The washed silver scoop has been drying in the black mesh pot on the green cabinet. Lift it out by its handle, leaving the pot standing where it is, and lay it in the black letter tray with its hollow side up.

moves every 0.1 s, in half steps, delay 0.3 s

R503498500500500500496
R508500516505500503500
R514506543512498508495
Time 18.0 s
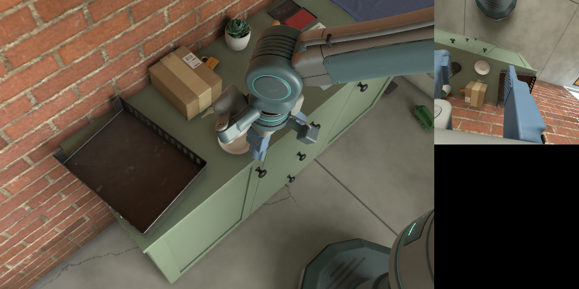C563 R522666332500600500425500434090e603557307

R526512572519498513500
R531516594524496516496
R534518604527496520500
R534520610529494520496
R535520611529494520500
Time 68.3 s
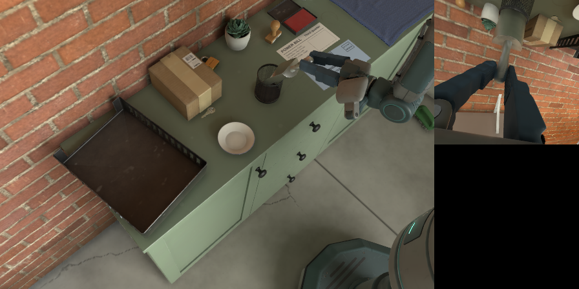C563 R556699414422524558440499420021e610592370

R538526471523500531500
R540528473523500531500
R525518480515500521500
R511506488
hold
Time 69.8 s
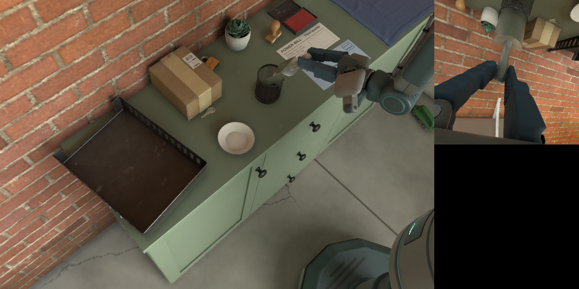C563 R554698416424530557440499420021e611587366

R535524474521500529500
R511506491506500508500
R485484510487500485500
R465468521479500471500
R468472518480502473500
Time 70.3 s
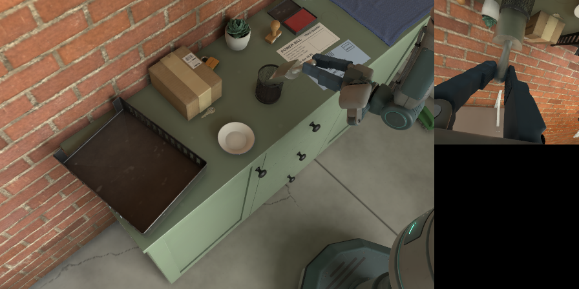C563 R559701412421513560440500420021e610596373

R494490502496500493500
R523510484513500515500
R540526473523500531500
R535528474521500529500
R510510490505500506500
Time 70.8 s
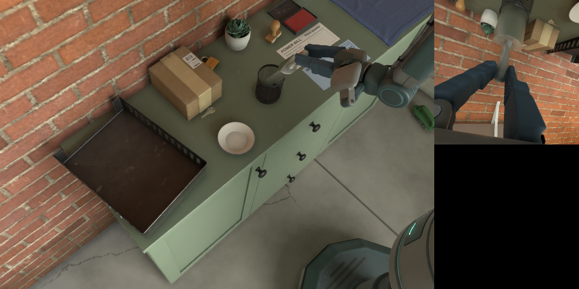C563 R554697415424531557440500420021e611582363

R482488510487500485500
R465470521479500471500
R470472517480500473500
R494490502496500493500
R523510484513500515500
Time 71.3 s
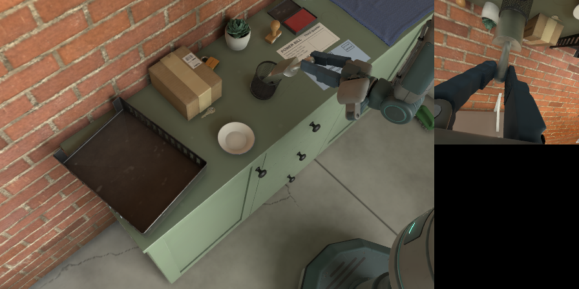C563 R556699414422523558440500420021e611592370

R540528473523500531500
R535526474521500529500
R510510490506500508500
R482488510487500485500
R465472521477500469500
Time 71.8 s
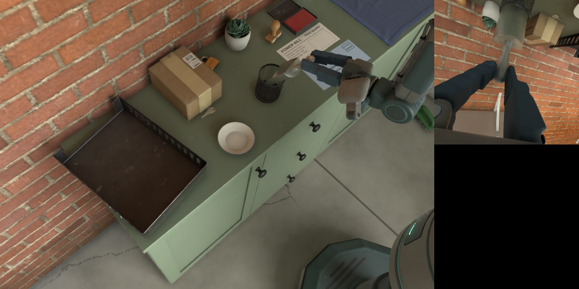C563 R558699413421516559440500420021e611591370

R470472517480500473500
R494490502495500494500
R523510484513500515500
R540526473523500531500
R535524474521500529500
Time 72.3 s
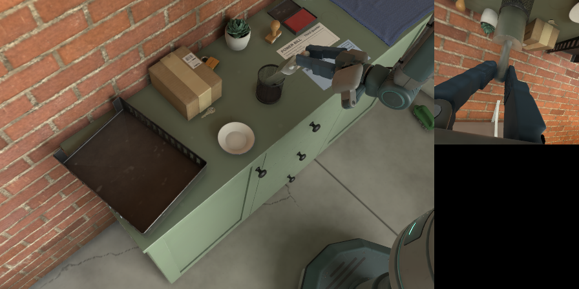C563 R553697416424533557440500420021e611583363

R510508490506500508500
R482488510487500485500
R465472521477500469500
R468472518480500473500
R494488502496500493500
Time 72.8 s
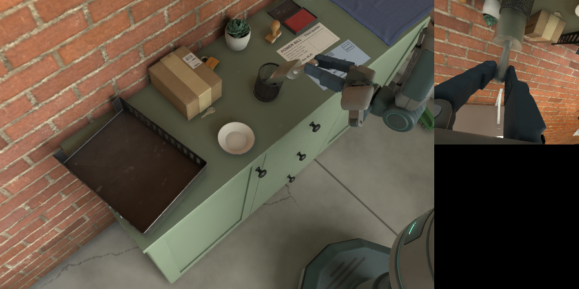C563 R559700413421515559440500420021e611597374

R523510484514500517500
R541528471523500531500
R538530471524500532500
R526518478515502521500
hold
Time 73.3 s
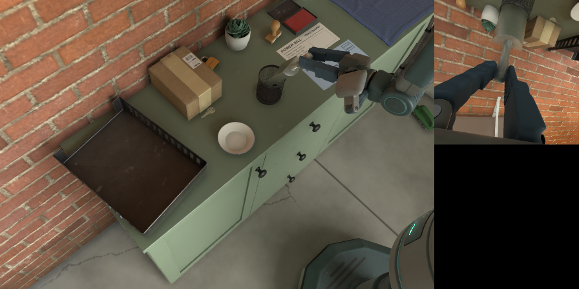C563 R556698414422523558440500420021e611586366

R502498493501500502500
hold
hold
R485486510490500488500
R473474520482500476500
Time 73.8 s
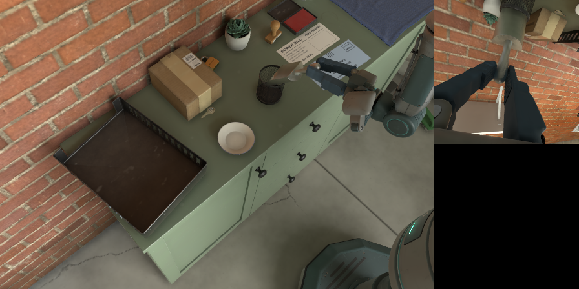C563 R561702411421509560439500420021e610601376

R464466525476500468500
R470474520480500473500
R493490504496500493500
R520510483513500515500
R538526471523500531500
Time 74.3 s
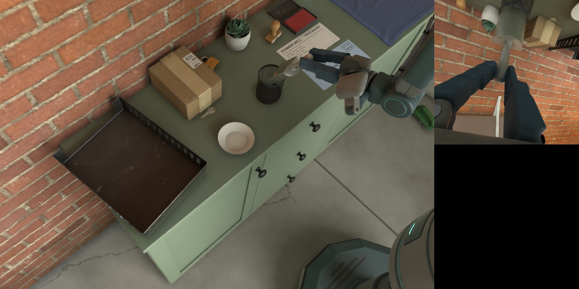C563 R555697415423528558440499420021e611587367

R535524474521500529500
R512506490506500508500
R485482510490500485500
R465468521479500471500
R467472520480502473500
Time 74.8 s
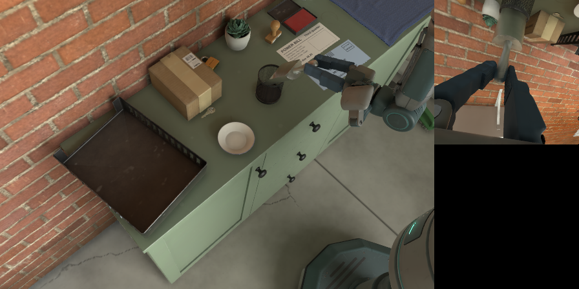C563 R560701411421512560440500420021e611597373

R493490504495500494500
R520510483513500515500
R540528473523500531500
R535526474521500529500
R512506490508500509500
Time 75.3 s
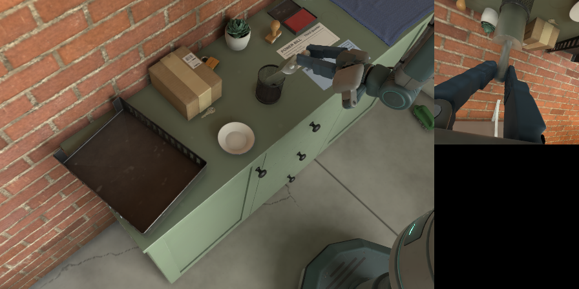C563 R555697415424529558440500420021e612583363

R484480508490500485500
R465466521479500471500
R467472520479500471500
R493492504495500494500
R521512485513500515500
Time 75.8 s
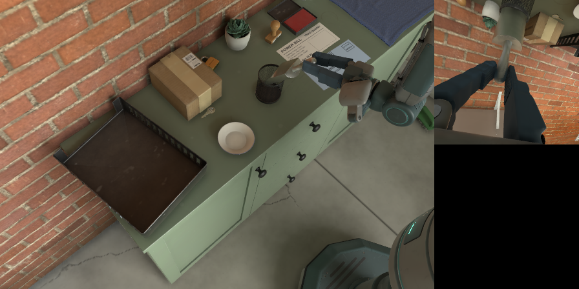C563 R557699413422521559440500420021e611593371

R540528473523500531500
R538526471524500532500
R526516478515500521500
hold
R503498495501500502500
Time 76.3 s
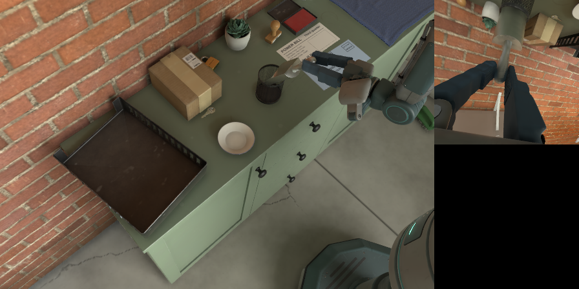C563 R559700412421516559440500420021e611591370

hold
R500498497
R497496500499500498500
R486486509493500488500
R474474516485500479500
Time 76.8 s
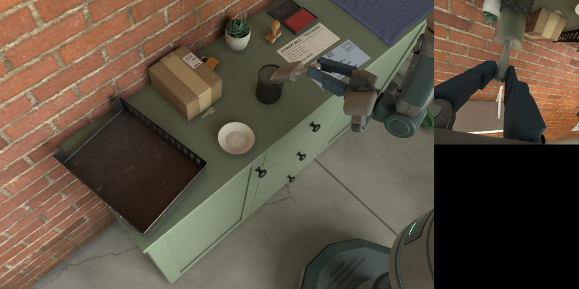C563 R561701410420508560440500420021e611601376

R467466520480500473500
R467468520479500471500
R467470522479500471500
R465472526479500471500
R465474526479500471500
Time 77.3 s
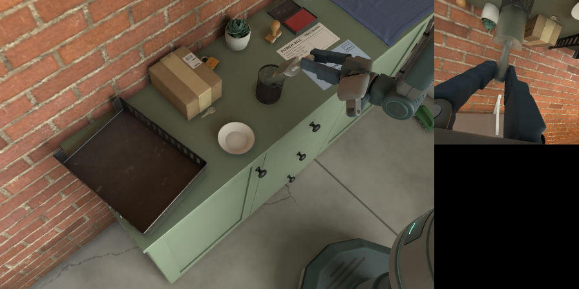C563 R556697414423526558440500420021e611588368

R466478525480502473500
R479484515488502482500
hold
hold
hold
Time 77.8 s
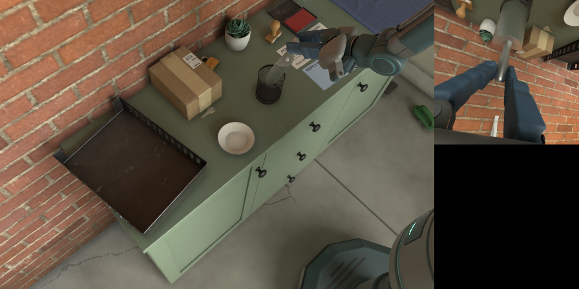C563 R547692421433555550440500420021e613572352

hold
R506478495
R511456491
R513430487
R506422479
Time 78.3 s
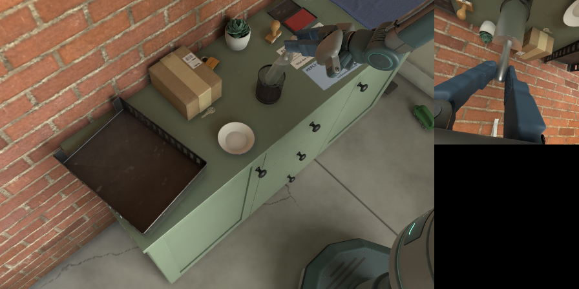C563 R546691421434556550439500420021e613571351

R470436467503498503500
R431464454505498506500
R403490445508498509500
R396502443508498509500
R399506444506498511500
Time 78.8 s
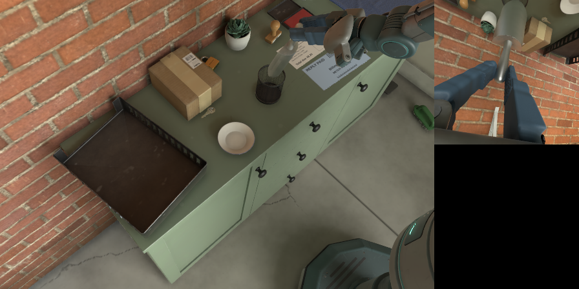C563 R545676416433555550440500420021e618562340

R402504444506498511500
R402504444506496511500
R400504445508496509500
R400504448506498511500
R401504447505498509500
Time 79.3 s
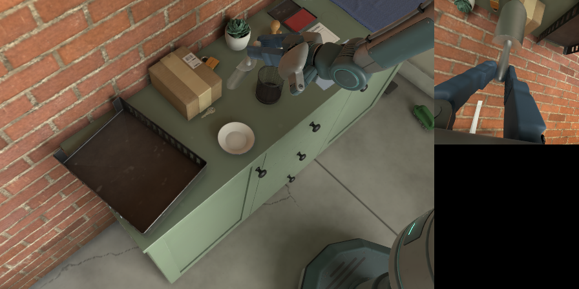C563 R519677403429546553441500420021e604566335

R403504445505498509500
R403504445508498509500
R403504445508498509500
R401504447506496511500
R401504447506496511500
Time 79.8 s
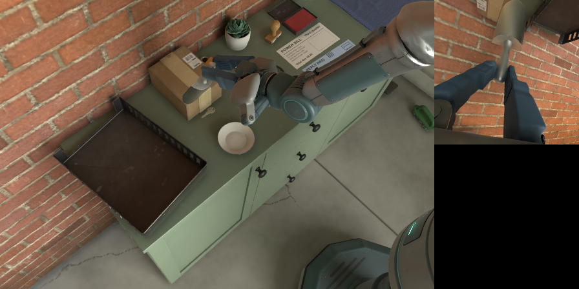C563 R493679389425538554442500419021e588573330

R404506447506498511500
R404506447506498511500
R404508447506498511500
R407522450506496508500
R414538452506496508500
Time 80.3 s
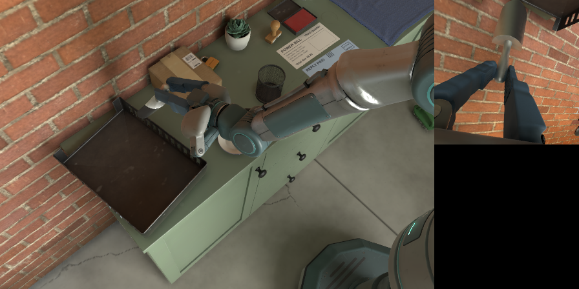C563 R467682376421529554443500418021e573585322

R428560461504498507500
R443578469504498507500
R465592480
R483598488
R496588495
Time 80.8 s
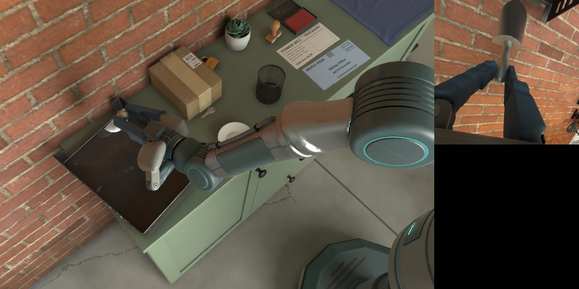C563 R444692364419521554444500417021e559603315

R503574497
R512556495496500493500
R522548489494500484500
R530542483490500475500
R536540481488500473500
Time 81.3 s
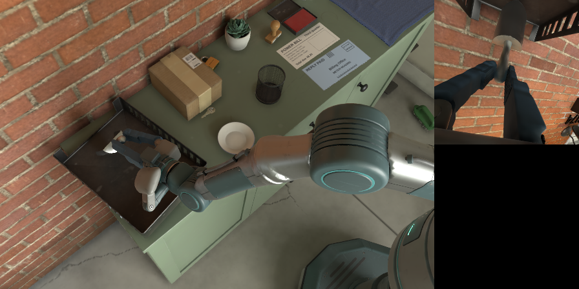C563 R440715362418519554445500416021e551625314

R536538478488502473500
R539544478488502473500
R536548478488502473500
R536550481488502473500
R530552483490502472500
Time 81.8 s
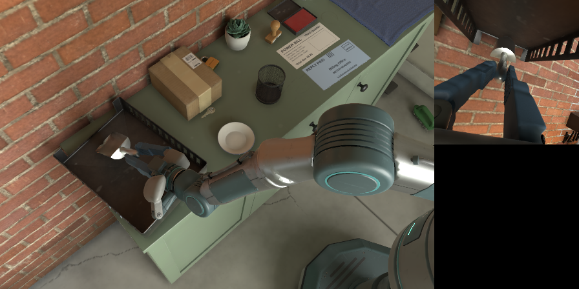C563 R448726357424539552445504417021e552623313

R527552486490502472500
R521548488490502475500
R518544490488502476500
R515540493489502478500
R513536494491502479500
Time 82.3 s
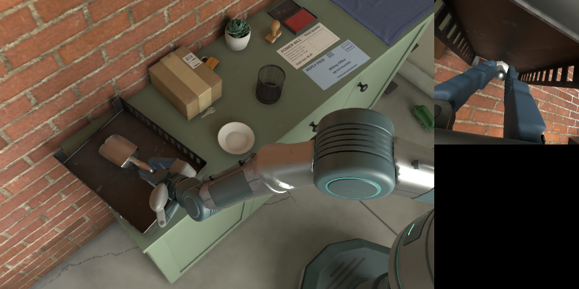C563 R455740353437560549445510417021e551623311

R510528497492502481500
R509520498493502485500
R506510498495500491500
hold
hold
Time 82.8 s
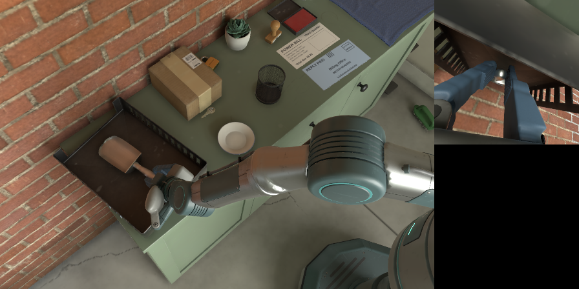C563 R457750351450574545445514418021e550628311

hold
hold
R506496501
R508496501
R510494502
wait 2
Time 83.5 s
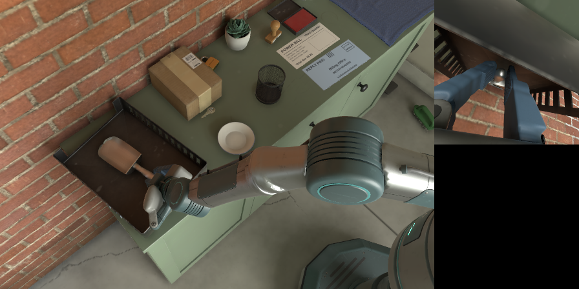C563 R458751351452576544446514417021e550629311

hold
R502496499500500500511
hold
hold
R503498497
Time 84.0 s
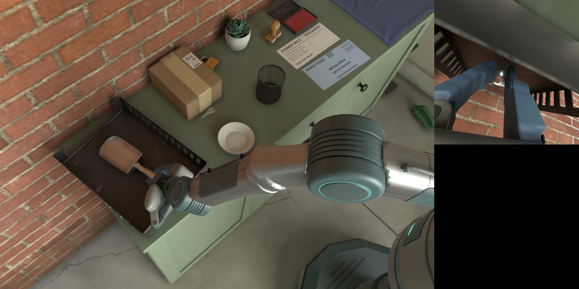C563 R458751351452576544446514417021e550628312

R503498497501500502510
R502498496
R501496494500500500508
R505484491
R514468486
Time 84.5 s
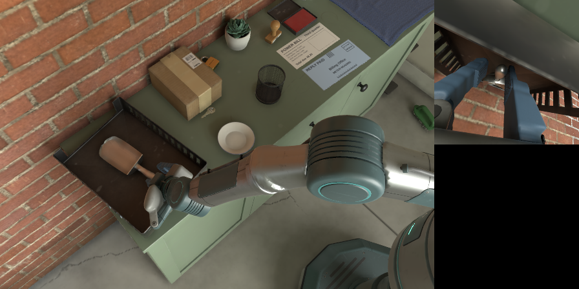C563 R458751351452576544446514417042e550628311

R523450481
R529438479
R529426479
R527418480
R526416481
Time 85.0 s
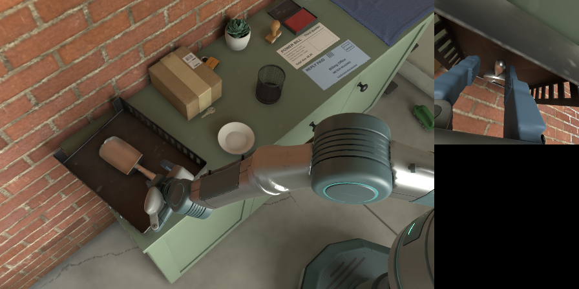C563 R460746348452576544446514417050e551622310

R524418482
R521428485
R517438489
R511462494
R507484496
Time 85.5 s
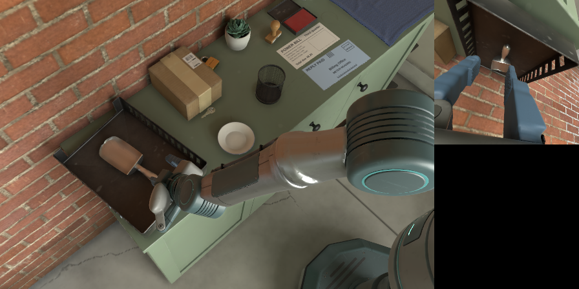C563 R465726343452576544446514417050e558603306

hold
hold
R503496500
hold
hold
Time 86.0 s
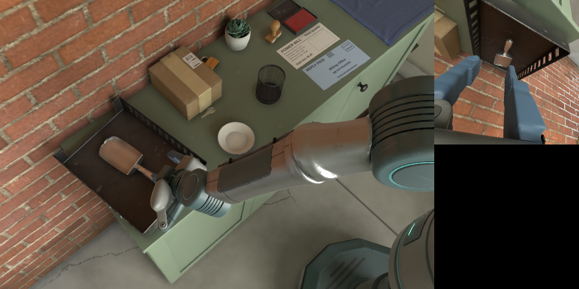C563 R467718341452576544446514417050e561597305

hold
hold
hold
hold
hold
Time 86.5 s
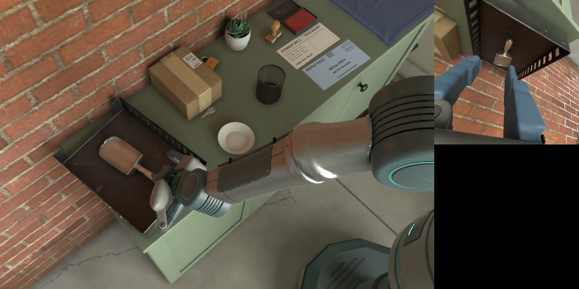C563 R467718341453576544446514417050e561597305

hold
hold
hold
hold
hold
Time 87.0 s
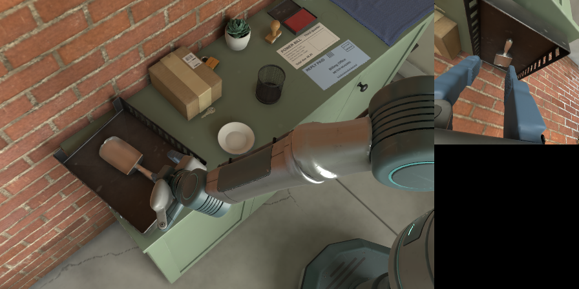C563 R467718341453576544446514417050e561597305

done
